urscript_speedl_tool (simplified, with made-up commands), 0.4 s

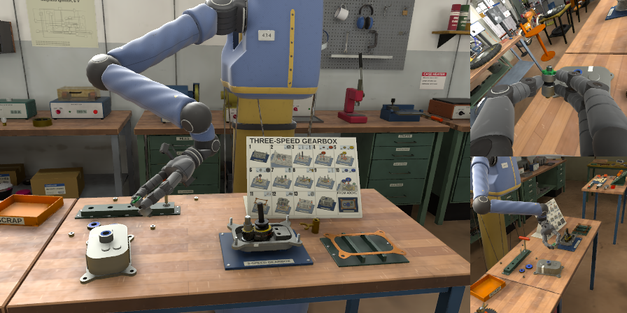R -221 394 816, -55 40 -73, -58 45 68, 19, tips 0 -21 176, 15 21 178, -15 21 178. Base. Camera 552, 1 31 95, 100 -2 0

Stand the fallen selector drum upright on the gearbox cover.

speedl(in_tool([0.067, 0.067, 0.078, -0.17, 0.52, -0.52]), a=5)
rq_move(248)
set_thumb([0.000, 0.000, 0.000])
set_index([0.000, 0.000, 0.000])
set_middle([0.000, 0.000, 0.000])
set_base([0.000, 0.000, 0.000])
